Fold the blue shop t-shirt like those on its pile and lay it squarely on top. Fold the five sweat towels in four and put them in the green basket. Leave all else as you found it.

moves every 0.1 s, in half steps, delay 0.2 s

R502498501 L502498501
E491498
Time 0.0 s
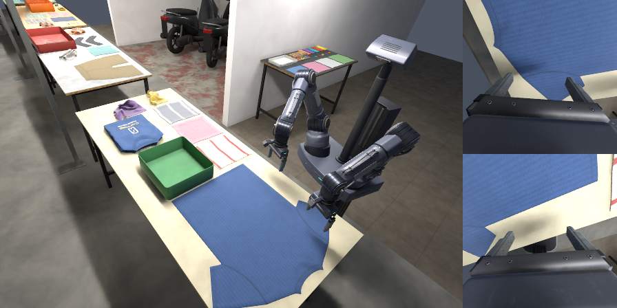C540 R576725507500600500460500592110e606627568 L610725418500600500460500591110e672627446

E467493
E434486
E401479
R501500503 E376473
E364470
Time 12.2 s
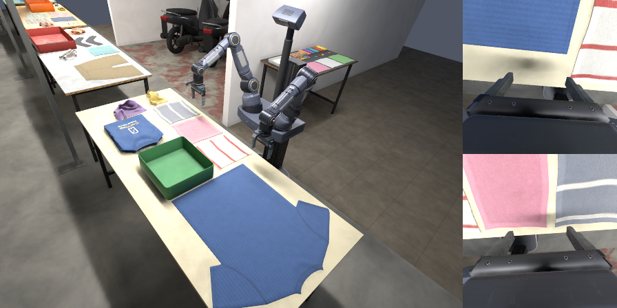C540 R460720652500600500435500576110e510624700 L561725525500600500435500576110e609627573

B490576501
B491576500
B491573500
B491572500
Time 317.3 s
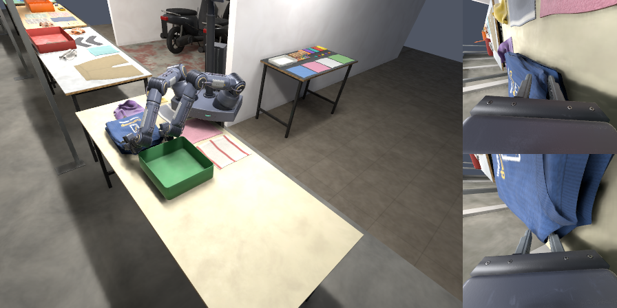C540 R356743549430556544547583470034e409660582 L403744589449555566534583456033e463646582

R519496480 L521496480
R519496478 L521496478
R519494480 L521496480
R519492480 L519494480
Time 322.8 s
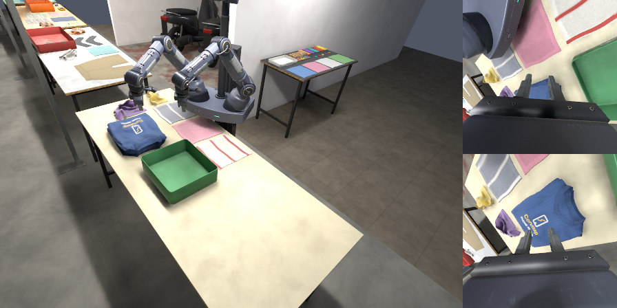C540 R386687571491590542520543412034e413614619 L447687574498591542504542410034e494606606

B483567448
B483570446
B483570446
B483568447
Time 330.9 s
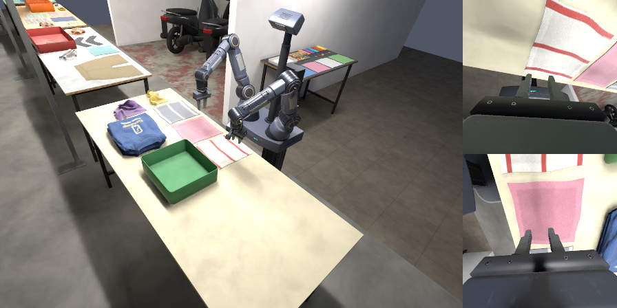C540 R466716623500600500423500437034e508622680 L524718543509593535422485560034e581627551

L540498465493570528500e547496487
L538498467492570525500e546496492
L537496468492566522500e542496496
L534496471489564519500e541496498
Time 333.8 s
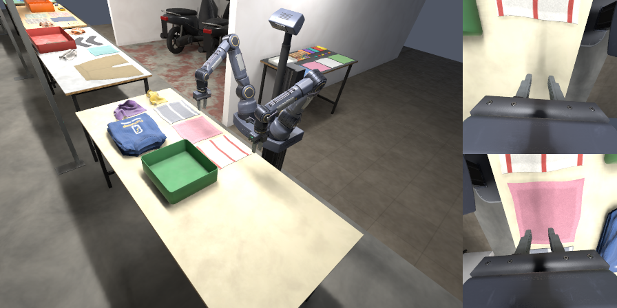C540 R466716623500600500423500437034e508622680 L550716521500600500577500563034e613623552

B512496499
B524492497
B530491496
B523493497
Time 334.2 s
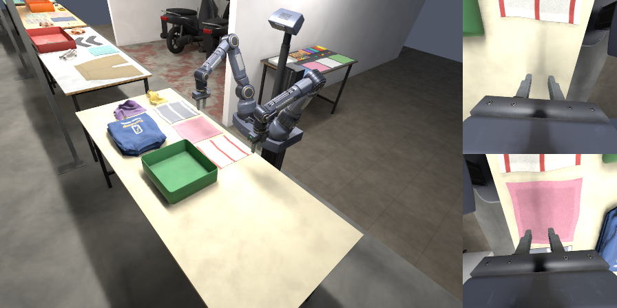C540 R464715622500600500423499437034e506622679 L548715520500600500578500563034e611623552

hold
hold
hold
hold
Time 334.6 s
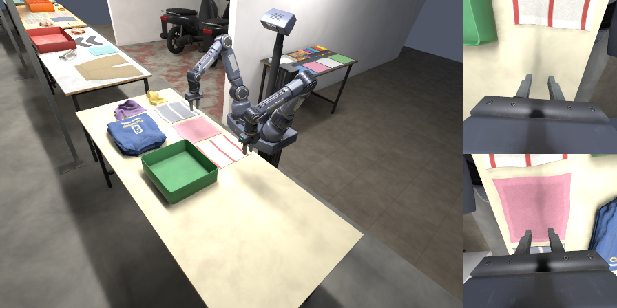C540 R454716619500600500422500437034e497622676 L537716516501600500578499562034e601623548

hold
hold
hold
R486492483499500504496 L487494487501500506497
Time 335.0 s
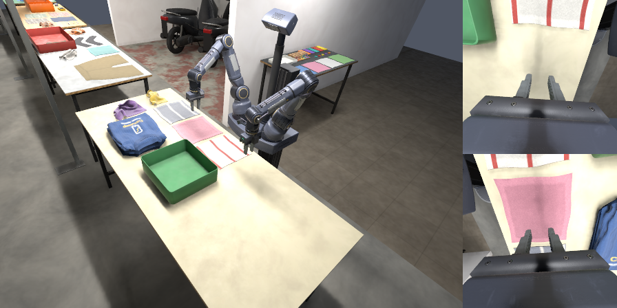C540 R456716620500600500422500437034e498622676 L539716517500600500578500563034e602623548

R467488465499500507492 L469490472501500508500
R455484450500500510500 L458488463501500511500
R452482448501500511494 L455486460501500511500
R451480447500500513500 L452484458501500514500
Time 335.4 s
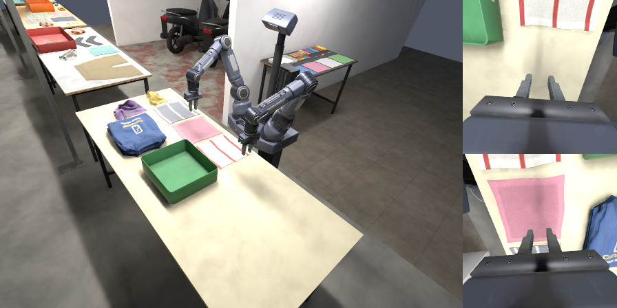C540 R451714615497600500422497437026e495623674 L534715513496600501578502563034e600624546

R446480443499500514495 L449486455500502516485
R446482440500502516500 L447486454500500516500
R441482436500502516494 L444486451502500517493
R440484435500500516500 L443488453502500517500
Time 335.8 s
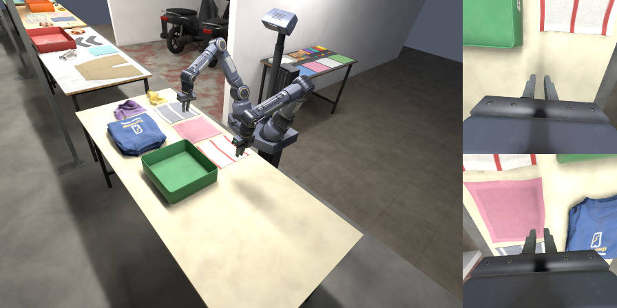C540 R440710602487599500423490437015e487626667 L524712503486599502578510562016e596626540

R440486435499500517497 L441490452500500518497
R440490435499500517500 L440494453500500518500
R440494435499500517495 L442498455502502520495
R443502440499500517500 L443502459500502518500
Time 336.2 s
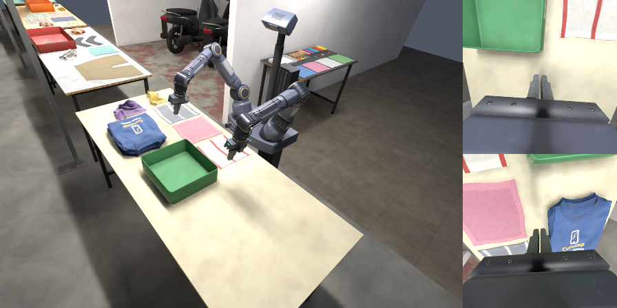C540 R429707590478597500424482438003e480630656 L513710494476597503576517562004e591631533

R448506444500502516500 L445506463500500516500
R450512444500502516500 L447512467500502516500
R452518448501502514500 L450518469501502514500
R457522452500502513500 L455522473500502513500
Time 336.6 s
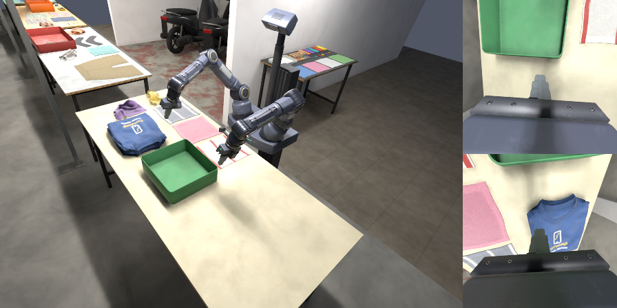C540 R416708576467594500426474438000e475637643 L500710484464593504574526562000e585638526

R460526457500504513500 L457524477500502513500
R465528461500504513500 L460526480500504513500
R466530462500502513500 L463528482501504511500
R470530467500502510500 L465526486500502510500
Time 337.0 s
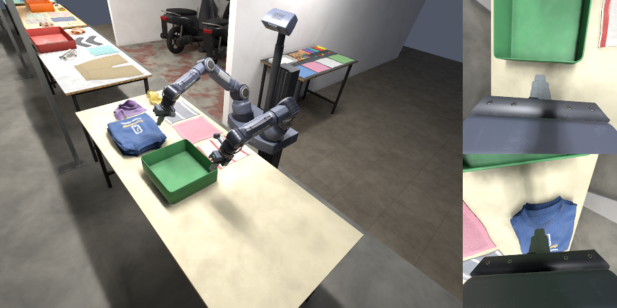C540 R407713565458591501427467440000e472645631 L490715478455589505572533561000e579646520

R471532469500502510500 L465526489500502510500
R475530474500502510500 L469526490500502510500
R478528477501502508500 L472526490501502508500
R481524476501502508500 L475522492499502507500
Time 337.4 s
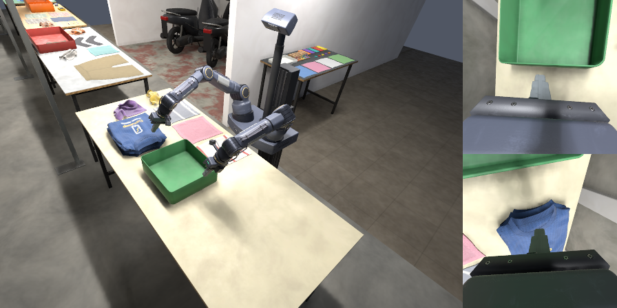C540 R400719557451587502429462441000e470653621 L482721474449586507571538559000e575654515

R484522479499502507500 L479520493499502507500
R490514490499500504500 L490512497
L497504500
hold
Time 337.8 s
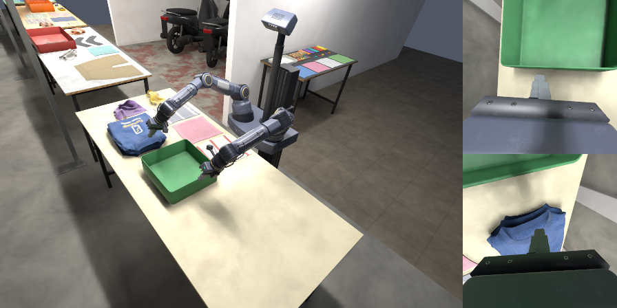C540 R395726552446584504430458442000e470661615 L476727472444582508570542558000e572660512

hold
R500498503
hold
R500504503 L500500503
R500516503 L500508503
R499528504 L500516503
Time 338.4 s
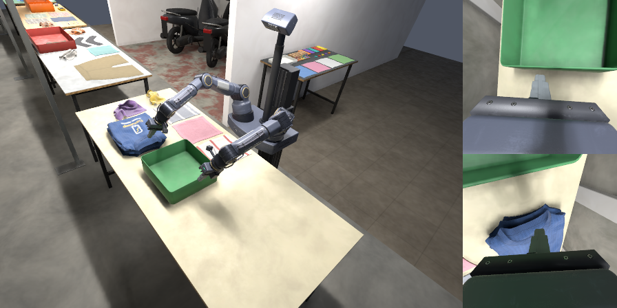C540 R395726552446584503431458442000e469662614 L476727471444582508570542558000e571661512

R501536506 L500520503
R502538504 L502520504
R500538503 L501520506
R499540504 L499522504
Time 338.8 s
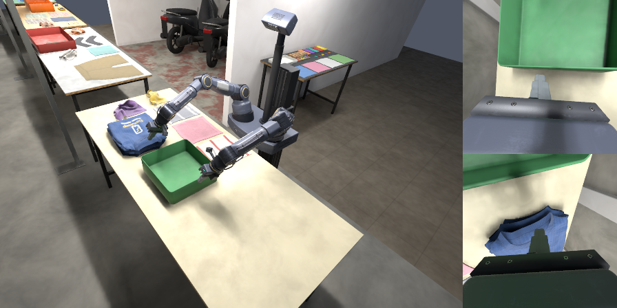C540 R394731552446584503431458442000e469663614 L476730472444582508570542558000e571662511

R498542506 L499524504
R499542504e490526497 L500524503
R501540506e488526498 L500522503
R501540506 L500522503
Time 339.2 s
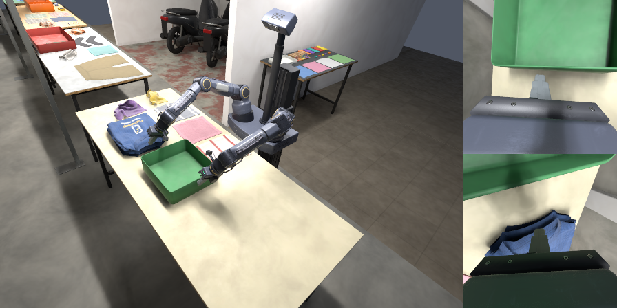C540 R394740552446584503431458442000e468667613 L475736472444582508570542558000e570664510

R499538504 L499520504
R499532504 L500518503
R501538506 L500518503
R499542504 L499514502
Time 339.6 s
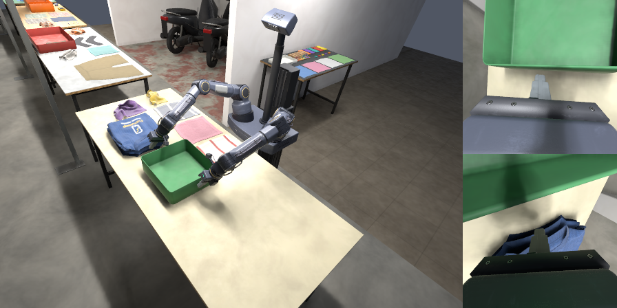C540 R394748553446584503431457442000e466671612 L475741472444582508570542558000e570666510

R499540504
R499538504
L497498503
hold
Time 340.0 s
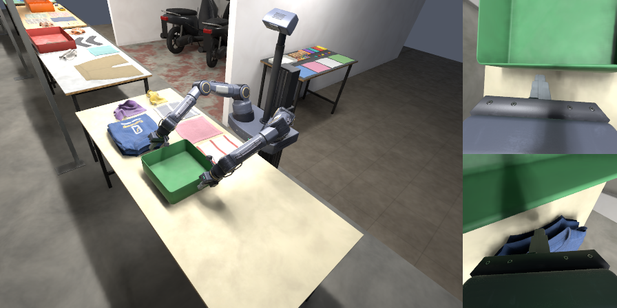C540 R394749553444583504431456442000e466672611 L476743472443582508570543558000e569668509

hold
R499532504 L497498503
R496530507 L495498506
R494530511 L494498508
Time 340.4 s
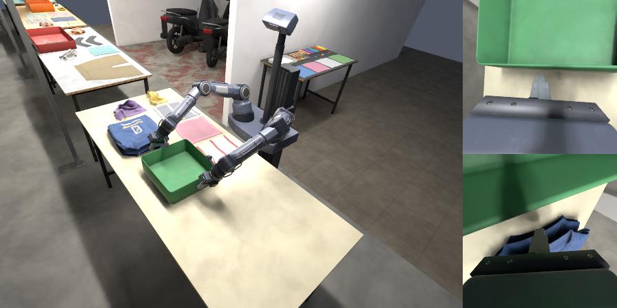C540 R393750553444583504431457442000e466673611 L475744473443582508570542558000e569668509

R491528514 L492498509
R489528517 L493498512
R485526521 L491498514
R485526524 L490498512
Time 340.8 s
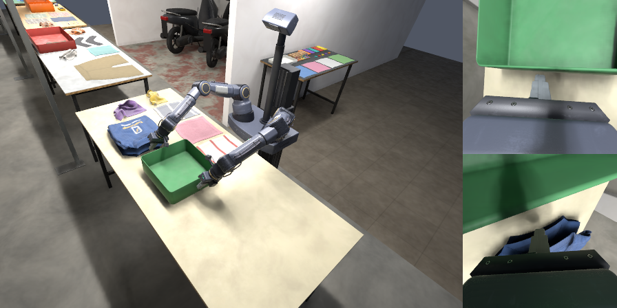C540 R393750553445583504431457442000e466673612 L474744473443582508569542558000e569668509

R488526524 L490498512
R488526524 L491498514
R487526525 L490498515
R487526528 L490496515
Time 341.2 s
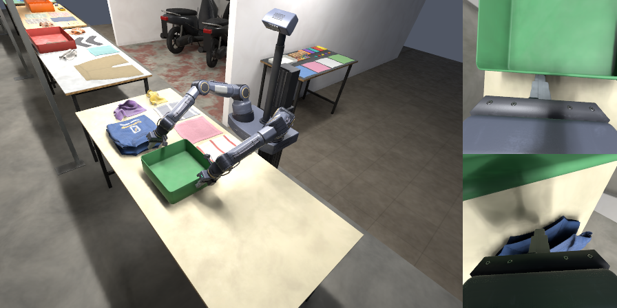C540 R391751555445583503432456442000e464672614 L473744475444582508570542558000e568667510

R487526528 L489498517
R487526528 L489498514
R487526528 L489500514
R487526528 L490498512
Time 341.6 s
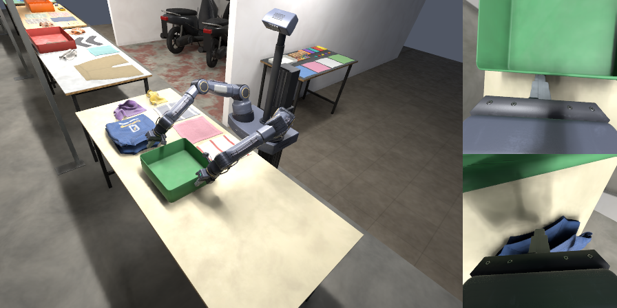C540 R389751558445583502432456442000e463672616 L471743478444582508570542558000e567666511

R487526528 L491498514
R487526525 L493498512
R488526524 L493500512
R492526522 L492498509
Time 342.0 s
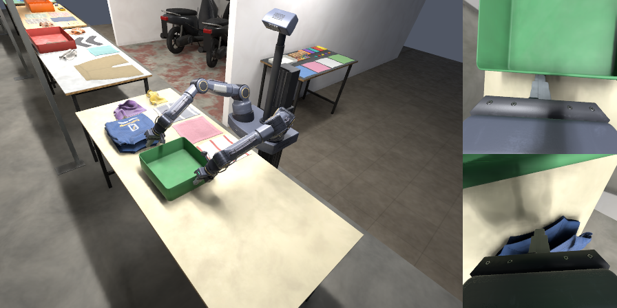C540 R386751561445583502432456442000e462671617 L469743480444582508570542558000e565666511

R492526522 L494498508
hold
hold
hold
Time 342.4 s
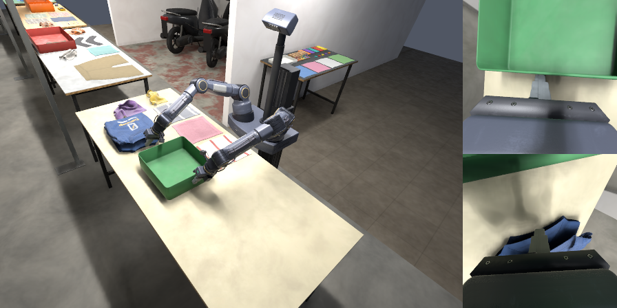C540 R385751562445583502432456442000e462671618 L467743482444582508570542558000e564666512

hold
hold
L497498503
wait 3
R507520504 L505496494
R516512493503502497510 L513492487500500500510
R520494491501502496507 L517482486500500500506
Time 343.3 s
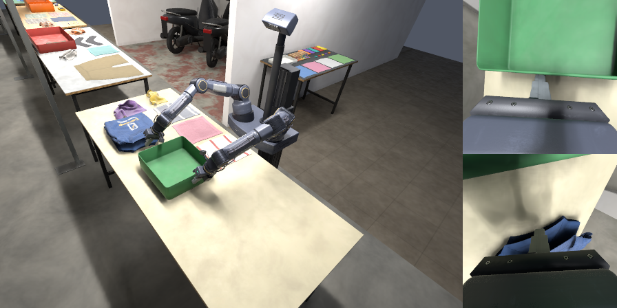C540 R384751563445583502432456442000e462671618 L467743482444582508570542558000e564666512

R522474492498500496508 L516472490500500500508
R513450500 L514464496
R512440502500500500511 L513458500500500500510
R510440500 L510458503
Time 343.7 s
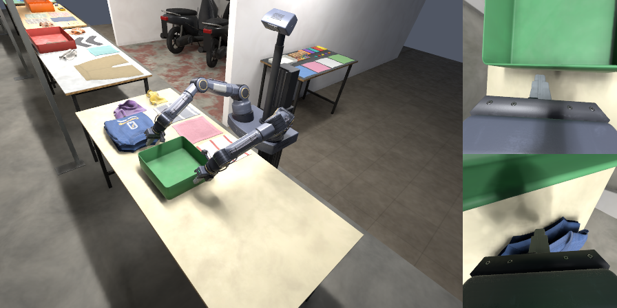C540 R387747561446584503431457442001e463670618 L470739479444582508570542558006e567665512

R508440499500500500510 L509458502500500500512
R509442502 L509458502
R509444502500500500503 L510458500500500500503
R509446502 L509460502
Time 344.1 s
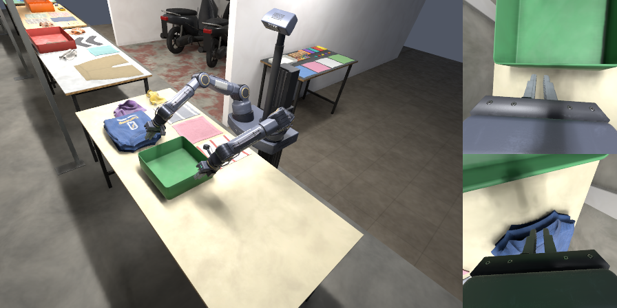C540 R389735561446584503431458442014e465663619 L472731479444582508570542558014e569660513

R509450502500500500503 L509464502499500502503
R507452501 L507466504
R507460501 L509472502500500500500
R504476501 L504482501
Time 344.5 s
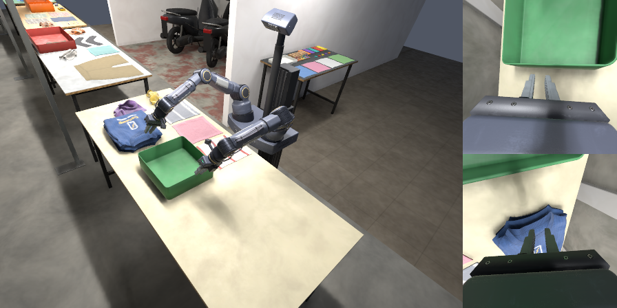C540 R391724561446584503431458442020e467657621 L474723479443582507569543558020e572656515

hold
L500498503
hold
hold
hold
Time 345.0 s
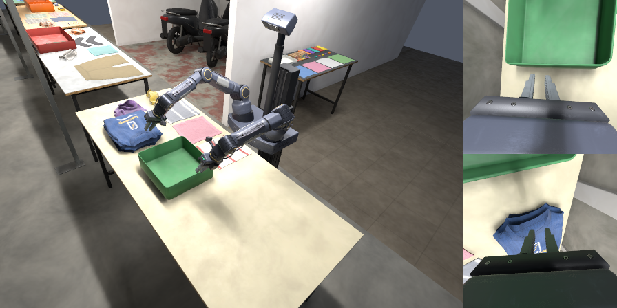C540 R391720561446584504431458442020e468655621 L474720479444582508570542558020e573654515

R502500504
L504500501
hold
L502498501
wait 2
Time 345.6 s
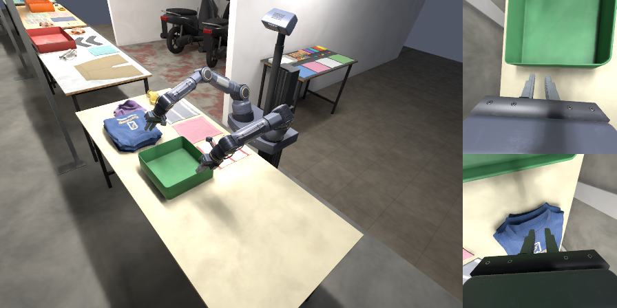C540 R391720561446584504431458442020e468655622 L475720479443582508569542558020e573654515

R521494512500500497500 L514496517500498497500
R542490521499498492504e503472531 L527494533499498492504
R557486529499498489500e505464541 L534490544499498489500
R558490530499498489506 L534492546499498489506
R565490531500498487500 L539492550499496486500
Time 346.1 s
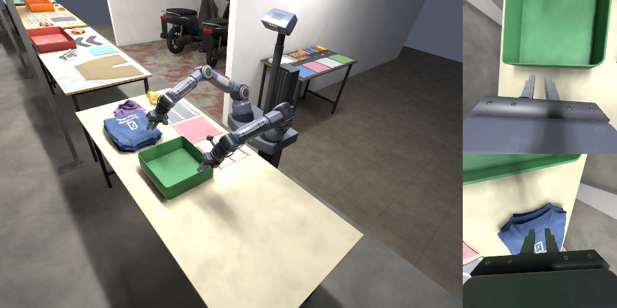C540 R394719562447585503430459441020e469652625 L476720481445583507570541559020e575650517

R570488532499498486508 L541492551499496486503
R576488534500498484500 L542492556500498484500
R576490534500496484503 L545496555498498483500
R580494532498496483500 L547498559498496483500
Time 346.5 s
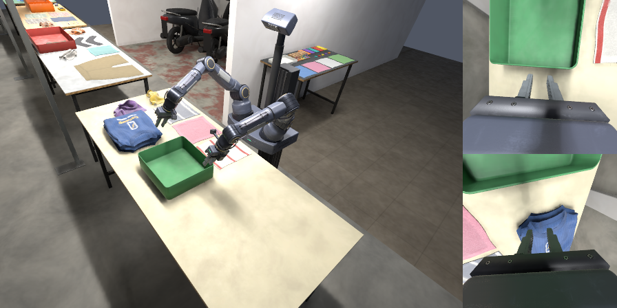C540 R409717569456590502428465440028e472642634 L485718492454588505572534560029e579641524

R583498535500498482503 L549500561498496483506
R584502533500496482500 L547504562500496482500
R587506530500496482500 L547510562500498482500
R587512530501498483500 L546514564500498482500
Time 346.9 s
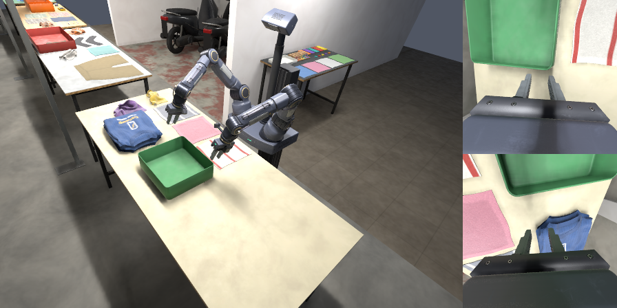C540 R425716576467594500425474439034e477635643 L495718504464593503574526562035e583634531

R586520527500498484504 L546518561498498483503
R583526522499498486500 L541524560499498486500
R583532522500500487500 L540532559500498487500
R580536519502500488500 L537534556499500489500
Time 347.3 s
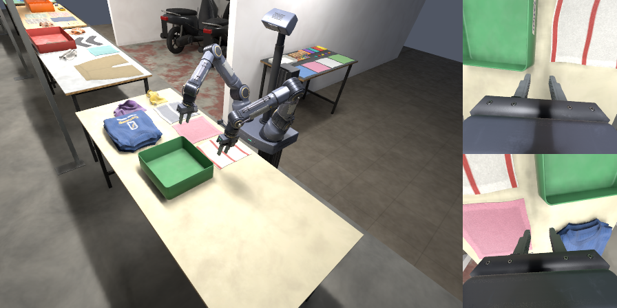C540 R444718582478598500424483437038e481630651 L504721517477597502576517563038e585629538

R580542516500498487500 L535538555499500489503
R575544513499498489500 L535540552499500489500
R571544512500500490504 L532540549499498489500
R569546510500500490500 L529540547499500489500
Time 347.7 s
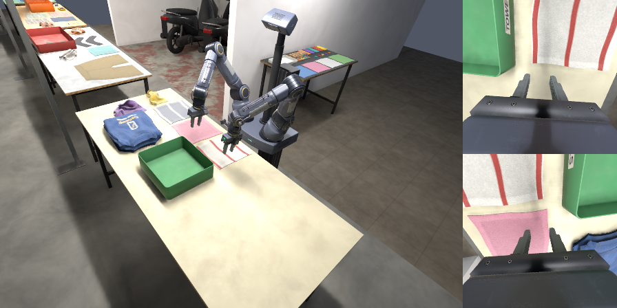C540 R461726586487599500424490436038e483628653 L512728529485599501576511564041e585627541

R563544508500500490500 L527538543499500489500
R560542508499500492500 L527538540500500490500
R556540507499500492500 L524536537499500492503
R553538508501498493500 L520534535499500492500
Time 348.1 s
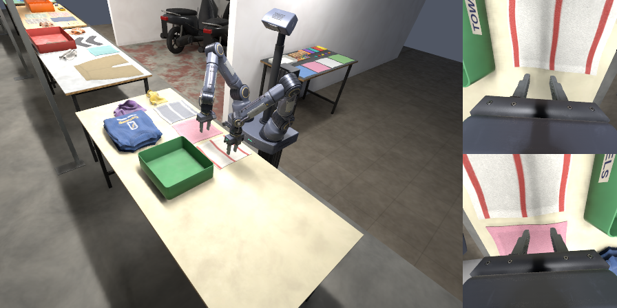C540 R475736588494600500423495436042e483629650 L518737539494600500577505564041e580627542

R543532507501498493500 L517528530
R526518503 L513516519500500497500
hold
hold
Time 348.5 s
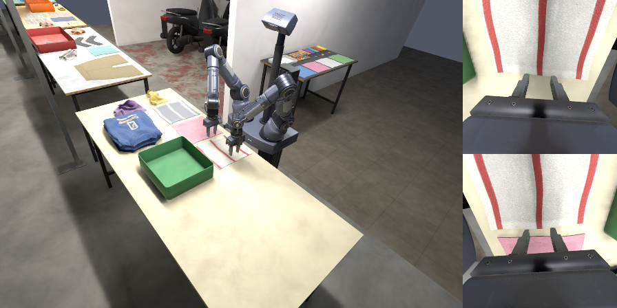C540 R486744590499600500423500436042e482631645 L522744546499600500577501564044e575628542

R502498501
hold
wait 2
R502508501 L502508501
R502516501e488510490 L500518503
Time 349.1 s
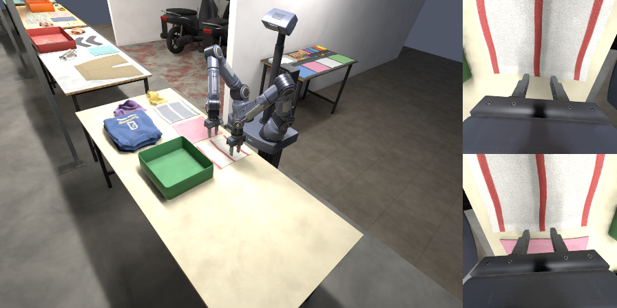C540 R487745590500600500423500436042e482631645 L523745547500600500577500564044e575628543

R502522501e487514487 L500522503
R502526501e490512484 L500524503
R503526503e491512482 L502526501
R500526503 L502526501
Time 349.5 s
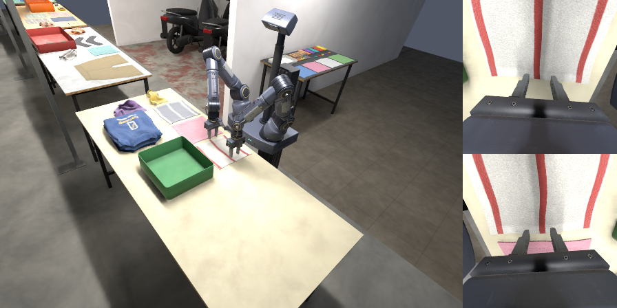C540 R487749590500600500423500436042e480632643 L522749547500600500577500564044e572629542

R500524503 L502524501
R502520501 L502520501
R503516500 L502516501
R502514501 L502514501
